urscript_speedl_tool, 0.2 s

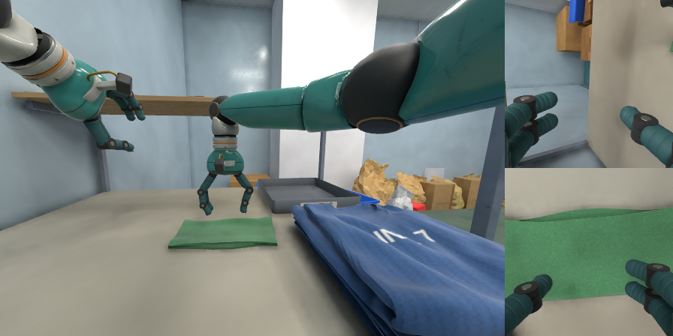R -67 163 410, -1 100 0, -100 -1 -3, 69, tips 0 -44 145, 12 43 146, -12 43 146. L -263 -27 371, 1 47 88, 4 88 -47, 59, tips 0 39 145, 12 -38 146, -12 -38 147. Base. Head -6 9. Camera 236, 0 15 99, 100 0 0

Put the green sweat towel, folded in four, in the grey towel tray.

speedl(in_tool([0.000, 0.000, 0.075, 0.00, 0.00, 0.00]), a=5) # right
rq_move(113) # right
set_thumb([0.000, 0.000, 0.000]) # right
set_index([0.000, 0.000, 0.000]) # right
set_middle([0.000, 0.000, 0.000]) # right
speedl(in_tool([0.000, 0.000, 0.000, 0.00, 0.00, 0.00]), a=5) # left
rq_move(134) # left
set_thumb([0.000, 0.000, 0.000]) # left
set_index([0.000, 0.000, 0.000]) # left
set_middle([0.000, 0.000, 0.000]) # left
set_base([0.000, 0.000, 0.00])
set_head([0.00, 0.00])
